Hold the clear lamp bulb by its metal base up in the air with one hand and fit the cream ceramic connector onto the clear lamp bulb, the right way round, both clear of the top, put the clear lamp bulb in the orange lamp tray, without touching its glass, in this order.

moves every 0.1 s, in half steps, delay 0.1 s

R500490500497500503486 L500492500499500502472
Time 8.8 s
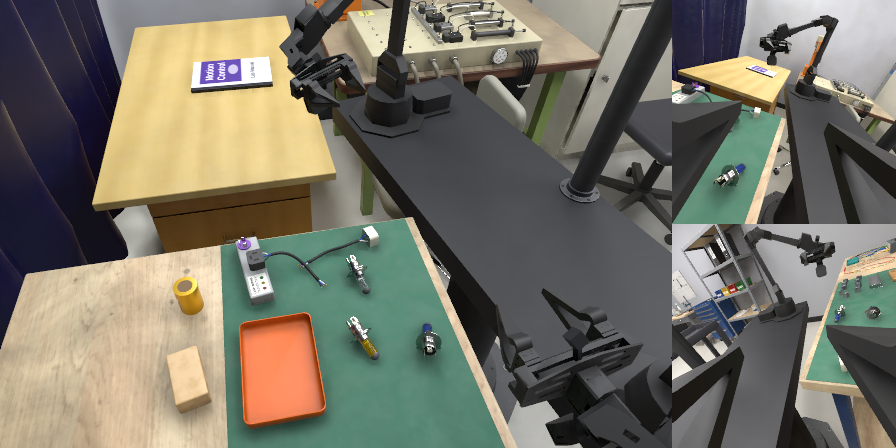C545 R506621461556507417417510445066 L556621335467507594594497533066

R503496488498490510500 L494496513491502491500
R507504470500476524500 L485504533477506474500
R511520446502458536500 L468520558459508455500
R515536423505446544500 L451538579447512441500
R516548406505440548500 L442550590436510436500
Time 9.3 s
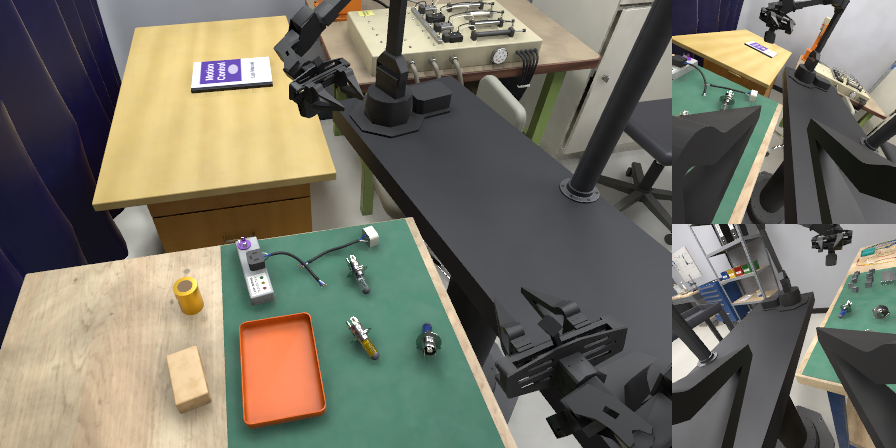C545 R507624456564516425424501435052 L553625340474524593593481531038

R518556396506436551500 L437556597429506439500
R517558394506436551500 L432562597420502449500
R516560395506434551500 L431564594412498461500
R515562397506434551500 L430564593408494481500
R515564399505434553500 L429562591404492499500
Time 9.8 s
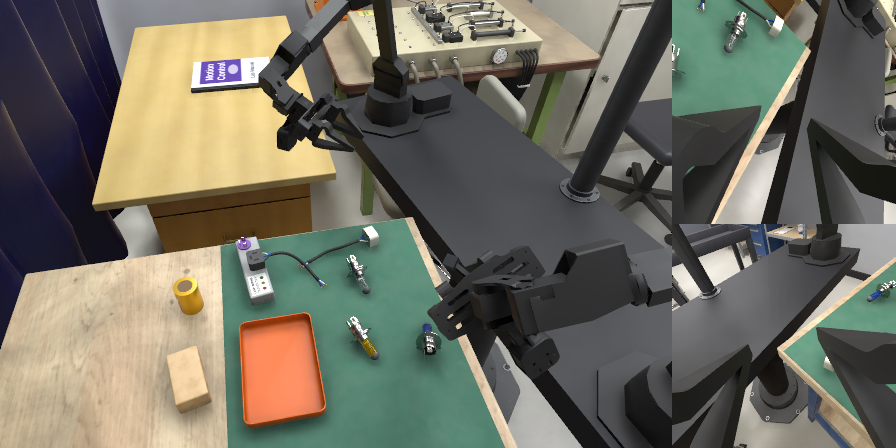C545 R509634439579541454455487411052 L543636356494569573582462543038

R515568404505434553500 L424560591410492525500
R518570407506436551500 L419558588419494549500
R521576415506436551500 L417564588438502571500
R524584423506436551500 L420574585459512587500
R523582438505440548500 L435576576484522585500
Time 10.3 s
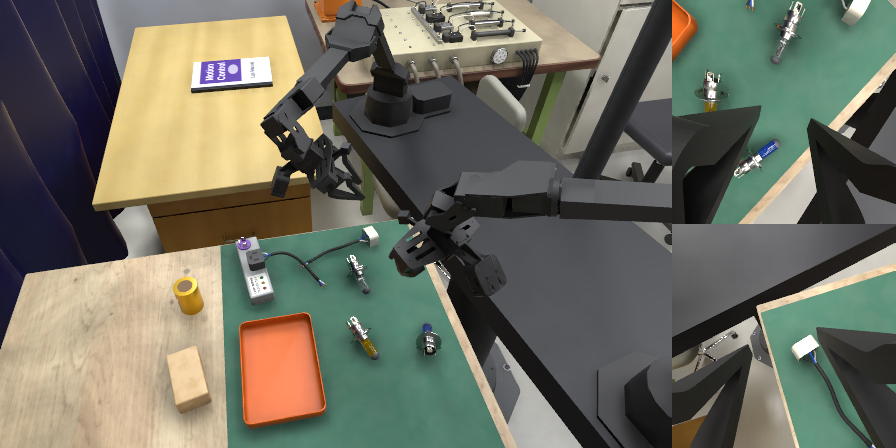C545 R512651419570571494507486401052 L528652373474595518578510562038

R520570456504446541500 L453572560502530573500
R514546473502462529500 L472550542509530552500
R508522488501478518500 L485528524
hold
hold
